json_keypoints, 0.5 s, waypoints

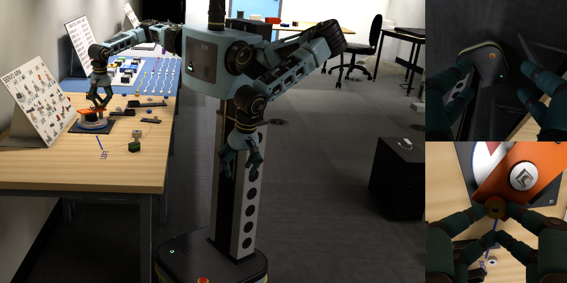R 310 -447 98, -5 -7 -100, 75 -66 1, 18, tips 17 -17 130, 19 17 131, -19 6 128, -19 -4 128. L 280 437 136, -6 -17 -98, 94 -34 0, 54, tips 19 35 131, 19 -35 131, -19 -35 131, -19 35 131. Base. Camera 1052 1287 674, -58 -73 -37, -80 60 6
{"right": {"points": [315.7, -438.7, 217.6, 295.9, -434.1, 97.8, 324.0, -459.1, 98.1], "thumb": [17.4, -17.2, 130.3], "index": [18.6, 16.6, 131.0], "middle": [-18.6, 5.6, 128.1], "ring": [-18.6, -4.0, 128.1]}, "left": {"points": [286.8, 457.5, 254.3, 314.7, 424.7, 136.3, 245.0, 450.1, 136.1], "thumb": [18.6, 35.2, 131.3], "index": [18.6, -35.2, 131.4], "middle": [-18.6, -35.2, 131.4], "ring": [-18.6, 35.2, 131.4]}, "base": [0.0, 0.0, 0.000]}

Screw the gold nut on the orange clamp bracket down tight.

{"right": {"points": [311.8, -435.0, 218.3, 300.8, -426.9, 98.7, 303.8, -446.6, 98.7], "thumb": [18.5, 9.3, 116.9], "index": [18.6, -22.0, 106.2], "middle": [-18.6, -23.7, 106.6], "ring": [-18.6, 25.4, 105.6]}, "left": {"points": [284.7, 456.7, 255.2, 312.8, 423.9, 137.3, 242.9, 449.4, 137.0], "thumb": [18.6, 34.6, 131.5], "index": [18.6, -35.3, 131.5], "middle": [-18.6, -35.3, 131.5], "ring": [-18.6, 35.3, 131.5]}, "base": [-0.2, -0.1, -0.001]}
